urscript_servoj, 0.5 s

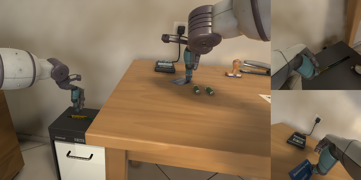R joints -46 125 60 109 21 -59 100, 856 -313 774, 35 -8 -93, 90 -23 36, 54, tips 21 22 153, 30 96 155, 6 96 154. L joints 89 30 -66 61 48 -50 37, 930 209 501, -13 -10 -99, -99 -2 14, 6, tips 22 -44 153, 30 -70 154, 6 -70 154. Torso joints 285. Camera 199 -176 953, 91 10 -40, 14 -99 5
servoj([-0.7997, 2.1734, 1.0449, 1.8957, 0.3665, -1.0214, 1.7492]) # right
rq_move(140) # right
set_thumb([0.021, 0.022, 0.153]) # right
set_index([0.030, 0.096, 0.155]) # right
set_middle([0.006, 0.096, 0.154]) # right
servoj([1.5507, 0.5202, -1.1571, 1.0681, 0.8317, -0.8812, 0.6448]) # left
rq_move(242) # left
set_thumb([0.022, -0.044, 0.153]) # left
set_index([0.030, -0.070, 0.154]) # left
set_middle([0.006, -0.070, 0.154]) # left
set_torso([0.285])

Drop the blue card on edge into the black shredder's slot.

servoj([-0.8199, 2.2544, 1.0558, 2.0647, 0.3453, -1.2464, 1.8586]) # right
rq_move(125) # right
set_thumb([0.023, 0.015, 0.154]) # right
set_middle([0.006, 0.096, 0.155]) # right
servoj([1.6375, 0.5265, -1.1013, 1.1266, 1.0843, -1.2557, 0.7154]) # left
rq_move(210) # left
set_thumb([0.022, -0.037, 0.153]) # left
set_index([0.030, -0.078, 0.154]) # left
set_middle([0.006, -0.079, 0.154]) # left
